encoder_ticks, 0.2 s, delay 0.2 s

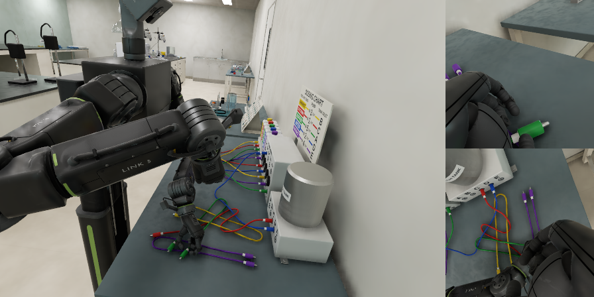R joints -39 77 51 130 119 -81 95, 322 -250 367, -24 92 -32, 42 -19 -89, 11, tips 14 23 90, 15 56 92, 5 36 63, -9 34 55, -18 33 50. L joints 26 4 -91 92 -2 -52 83, 266 -212 14, -20 -39 -90, -89 45 0, 14, tips 14 -21 91, 14 -58 92, 5 -36 62, -8 -34 55, -18 -33 50. Torso joints 872. Base. Camera 361 -746 628, -2 91 -41, 99 6 9
1601,2923,2623,3532,3403,1128,3124,11,14,23,90,15,56,92,5,36,63,-9,34,55,-18,33,50,2347,2094,1011,3095,2020,1453,2991,14,14,-21,91,14,-58,92,5,-36,62,-8,-34,55,-18,-33,50,872,0,0,2048

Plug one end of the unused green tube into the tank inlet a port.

1601,2924,2622,3531,3403,1128,3124,11,14,23,90,15,56,92,5,36,62,-9,34,55,-17,33,50,2331,2073,1009,3044,1999,1480,2996,13,14,-21,91,14,-58,92,5,-37,62,-8,-34,55,-18,-33,50,872,0,0,2048
